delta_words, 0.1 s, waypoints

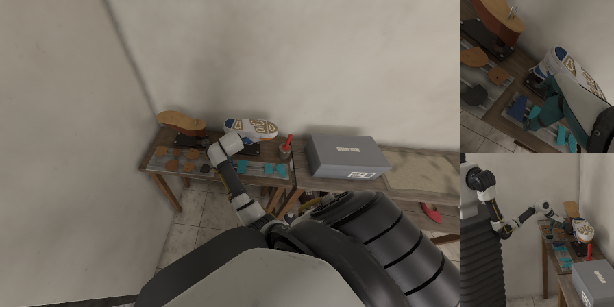R -4 632 497, 0 100 1, 4 -1 100, 60, tips 15 -4 125, 15 98 126, 6 44 74, -10 40 66, -22 39 60. Base. Head -30 52. Camera 754, 0 79 62, 100 0 0

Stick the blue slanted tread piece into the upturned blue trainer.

R down 46 cw 3 open 1t500499499i500501499m500499499r500500500l500500499 B500500500 E505499
